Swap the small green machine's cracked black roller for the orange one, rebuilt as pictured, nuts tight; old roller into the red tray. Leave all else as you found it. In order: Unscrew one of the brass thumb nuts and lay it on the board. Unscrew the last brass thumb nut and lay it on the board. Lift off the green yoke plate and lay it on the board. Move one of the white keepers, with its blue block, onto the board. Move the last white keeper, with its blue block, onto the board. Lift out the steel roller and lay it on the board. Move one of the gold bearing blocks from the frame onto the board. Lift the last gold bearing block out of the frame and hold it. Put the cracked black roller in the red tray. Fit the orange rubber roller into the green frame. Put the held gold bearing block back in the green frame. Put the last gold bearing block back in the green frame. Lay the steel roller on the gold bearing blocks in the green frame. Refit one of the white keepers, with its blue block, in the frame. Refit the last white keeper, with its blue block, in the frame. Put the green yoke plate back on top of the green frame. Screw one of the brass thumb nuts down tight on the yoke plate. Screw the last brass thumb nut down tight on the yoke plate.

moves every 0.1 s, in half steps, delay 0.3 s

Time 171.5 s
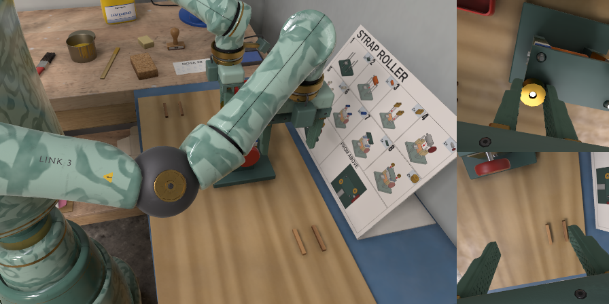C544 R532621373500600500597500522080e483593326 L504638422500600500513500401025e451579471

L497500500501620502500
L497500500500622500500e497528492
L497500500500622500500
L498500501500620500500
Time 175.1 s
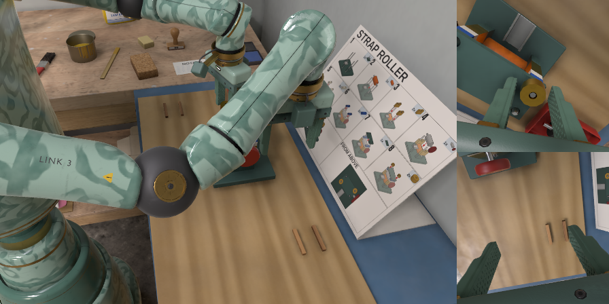C544 R532621373500600500597500522080e483593326 L504638422499600500433499575038e449593467

L500500500500380500500
L500500500500380500500
L500498500499380498500
L497498500499378498500
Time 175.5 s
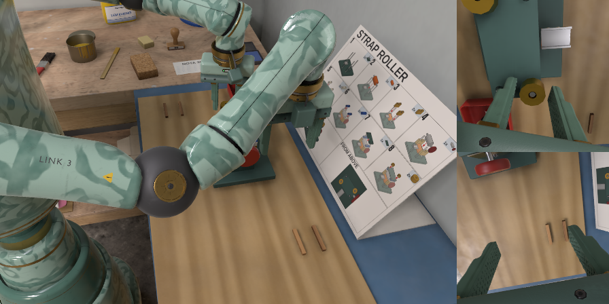C544 R532621373500600500597500522080e483593326 L504638422499600500400499494038e449589469

L497498500500378500500
L499498498500380500500
L499498498499380498500
L500498500499380498500
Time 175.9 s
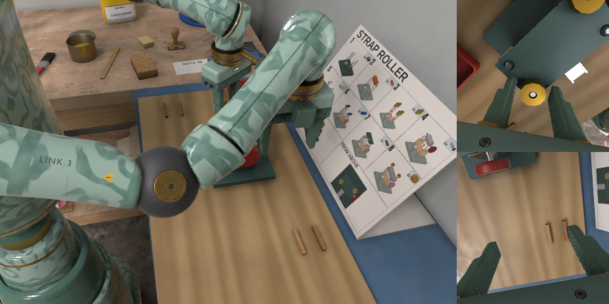C544 R532621373500600500597500522080e483593326 L504638422500600500442500418038e450584471

L498498501498380501500
L499500498498388501478e501482502
L499498498499428498500
L500498500
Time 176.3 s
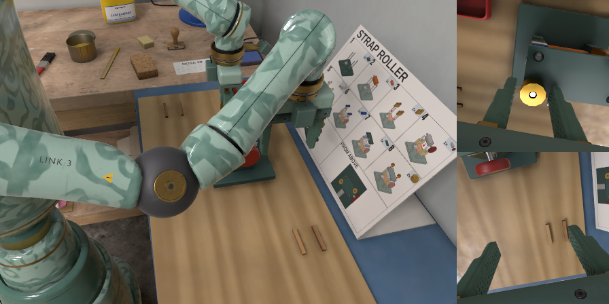C544 R532621373500600500597500522080e483593326 L504638422500600500527500404038e451578471

L500498500500496500500
L500498500500508500500
L500498500500550500500
L500498500500596500500
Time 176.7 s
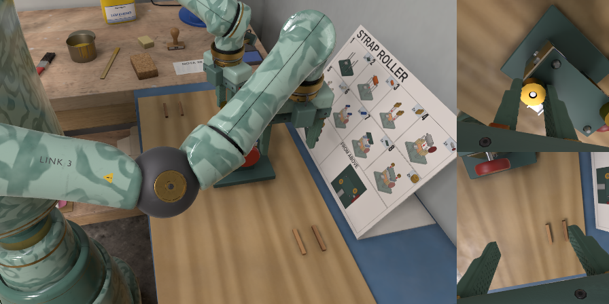C544 R532621373500600500597500522080e483593326 L504638422500600500565500424025e451576471

L500498500500618500500
L500498500500622500500
L500498500500622500500
L500498500501622502500e495528494
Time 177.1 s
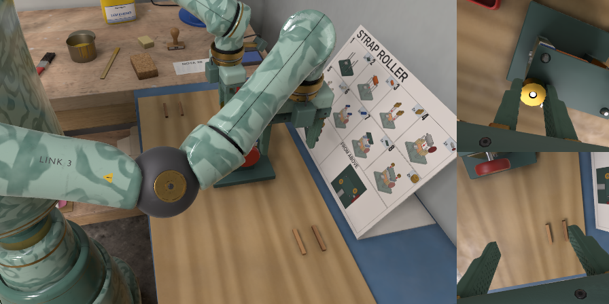C544 R532621373500600500597500522080e483593326 L504638422500600500524500403025e451578471

L499498498501620502500
L499498498500620500500
L499498498500620500500
L499498498500622500500
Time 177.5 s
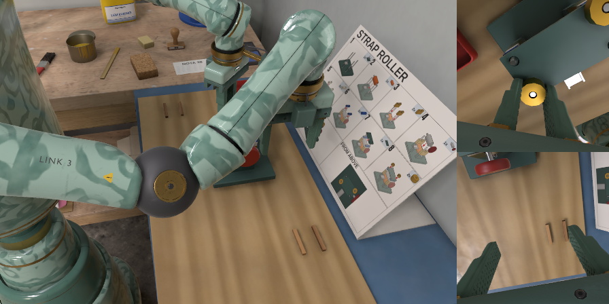C544 R532621373500600500597500522080e483593326 L504639422500600499439499421025e450583471

L499498498500622500500
L499498498501622502500
L499498498501620502500e496524488
L497498500500620500500
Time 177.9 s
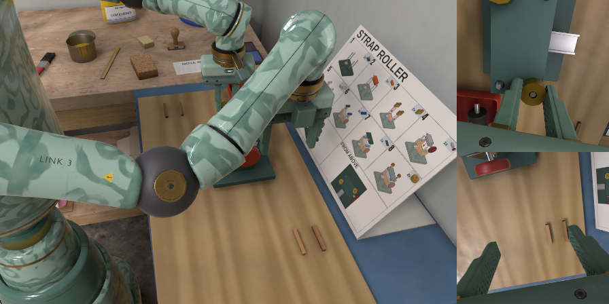C544 R532621373500600500597500522080e483593326 L504639422499600499400499498025e449588469

L497498500500620500500
L497498500500622500500
L497498500500622500500
L497498500500620500500
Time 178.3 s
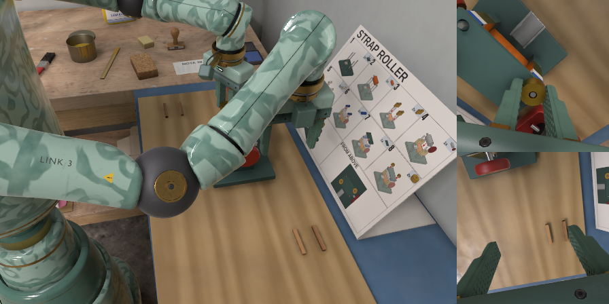C544 R532621373500600500597500522080e483593326 L504639422499600500436500577025e449593467

L497498500500620500500e495524484
L497498500500620500500
L497498500500622500500
L497498500502614499500
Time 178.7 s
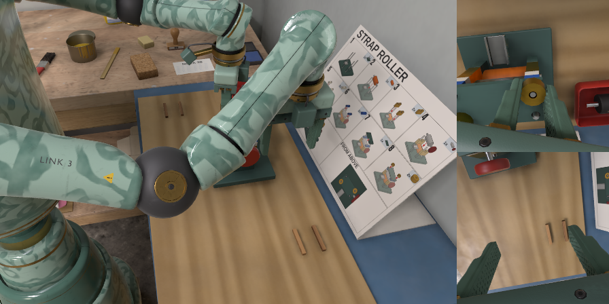C544 R532621373500600500597500522080e483593326 L504639422499600500520500598025e448597465

L498498501502572499500
hold
hold
hold
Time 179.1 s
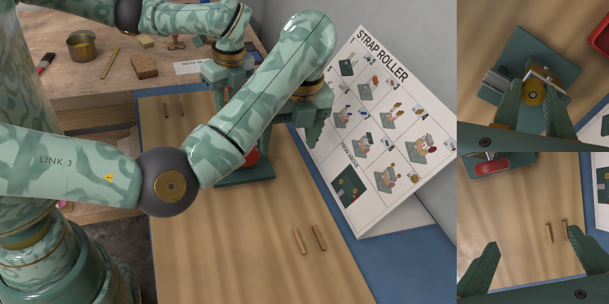C544 R532621373500600500597500522080e483593326 L504639422499600500586501551025e447601462

hold
hold
L498498501500502500515
hold
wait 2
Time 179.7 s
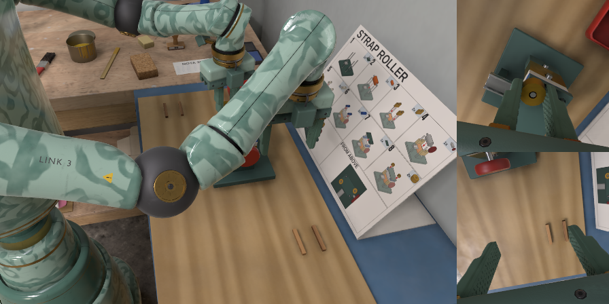C544 R532621373500600500597500522080e483593326 L504639422499600500588500548028e447602462

L499482498
L497454500
L495428511
L492414526
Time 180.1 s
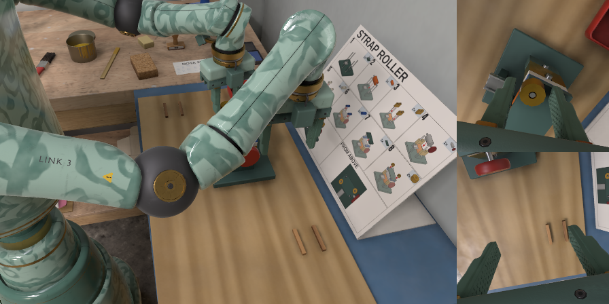C544 R532621373500600500597500522080e483593326 L504639422499600500588501547040e447602462

L486420549501500502540
L479438572
L473462589
L471480596
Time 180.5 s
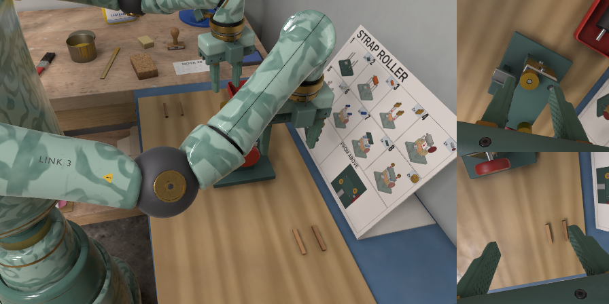C544 R532621373500600500597500522080e483593326 L503623426500600500588500547040e449592467

L474492586
L479498567
L488500541
hold
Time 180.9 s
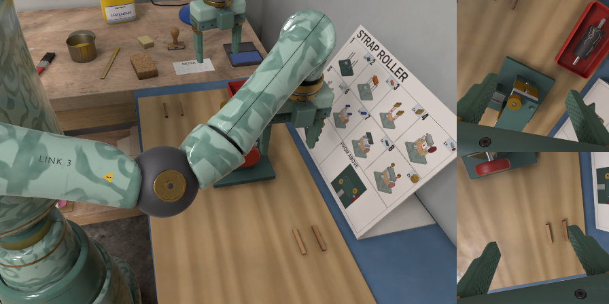C544 R532621373500600500597500522080e483593326 L498616444500600500588500547080e443585482

hold
L499498498500500500500
hold
hold
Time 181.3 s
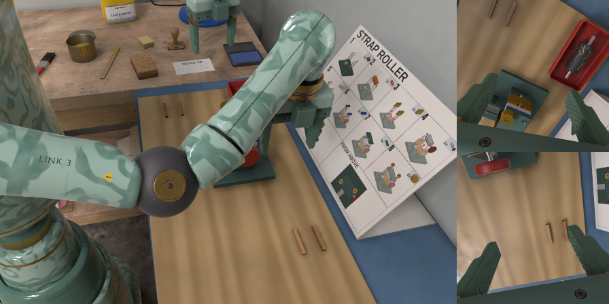C544 R532621373500600500597500522080e483593326 L495616452499600500588500547080e438585488

hold
hold
hold
hold
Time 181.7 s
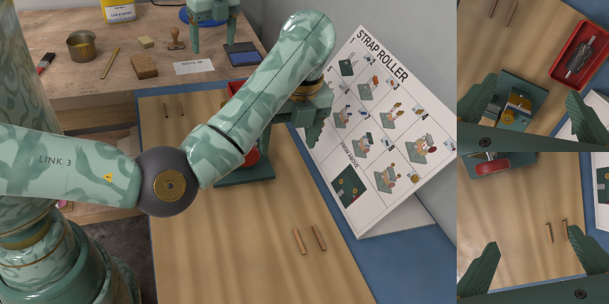C544 R532621373500600500597500522080e483593326 L495616452499600500588500547080e438585488

hold
hold
hold
hold
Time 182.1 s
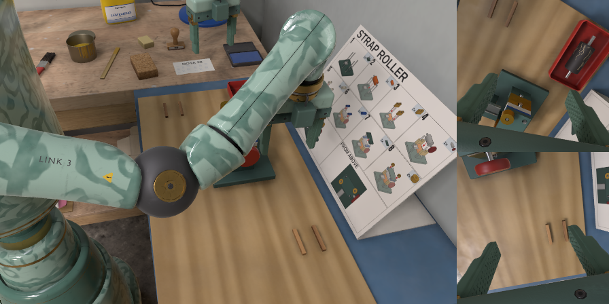C544 R532621373500600500597500522080e483593326 L495616452499600500588500547080e438585488

done
